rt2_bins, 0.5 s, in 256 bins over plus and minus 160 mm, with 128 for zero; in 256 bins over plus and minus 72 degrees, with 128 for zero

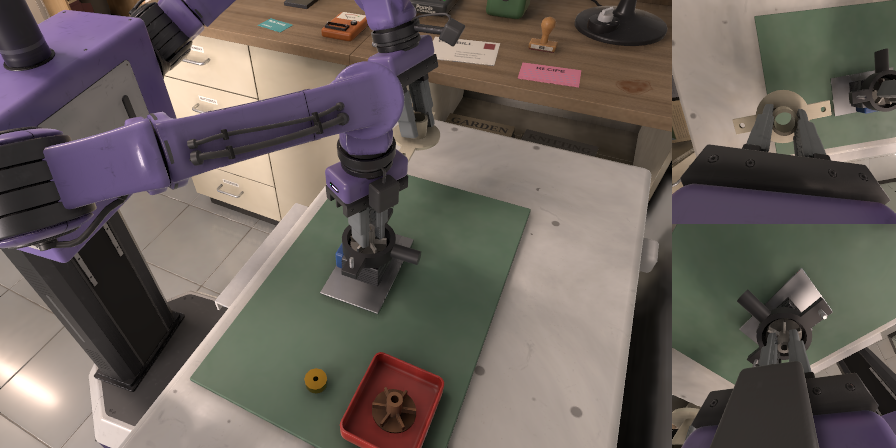R 558 -12 86, 1 0 -100, -60 -80 -1, 16. L 576 186 138, 31 -15 -94, -43 -90 0, 30. Camera 704 -459 582, -28 64 -71, 94 35 -5

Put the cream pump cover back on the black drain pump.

0 128 128 128 128 128 128 255 128 128 128 128 128 128 200
